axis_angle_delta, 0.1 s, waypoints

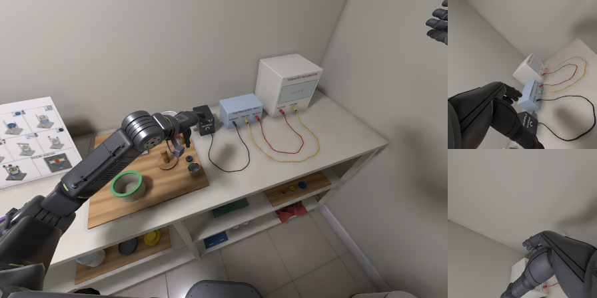R 518 -312 1444, 96 29 0, 28 -90 -33, 81, tips 13 -10 103, 18 89 104, 3 90 105, -11 90 102, -24 88 86. L 541 114 1098, 36 -14 -92, -78 51 -38, 81, tips 13 10 103, 18 -89 104, 3 -90 105, -11 -90 102, -24 -88 86. Base. Camera 131 3 1494, 66 4 -75, 5 -100 0

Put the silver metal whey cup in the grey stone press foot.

right position: 0.0 0.0 0.0; rotation: -0.43 -0.82 0.39 0.1
left position: -0.6 2.4 -6.5; rotation: 0.82 0.04 -0.57 26.6; thumb: 0.0 0.0 0.0; index: 0.0 0.0 0.0; middle: 0.0 0.0 0.0
base: 0.0 0.0 0.0
